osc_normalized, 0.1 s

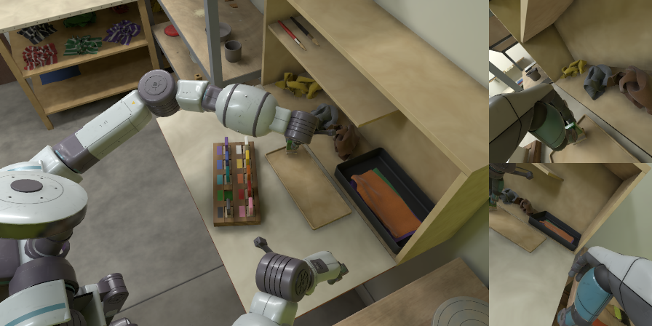R 714 -361 148, 0 0 -100, 100 0 0, 74, tips 21 10 153, 30 105 154, 5 106 155. L 944 120 67, 2 5 -100, -34 -94 -5, 8, tips 21 -43 153, 29 -70 155, 6 -72 154. Base. Camera 418 -595 1088, 26 55 -80, 90 -43 0

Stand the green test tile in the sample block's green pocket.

[0.000, 0.000, 0.000, 0.000, 0.000, 0.000, -0.25, 0.000, 0.000, 0.000, 0.000, 0.000, 0.000, 0.000, 0.000, 0.000, -0.003, -0.001, 0.060, 0.000, 0.000, 0.000, 1.00, 0.000, 0.000, 0.000, 0.000, 0.000, 0.000, 0.000, 0.000, 0.000, 0.000, 0.000, 0.000]
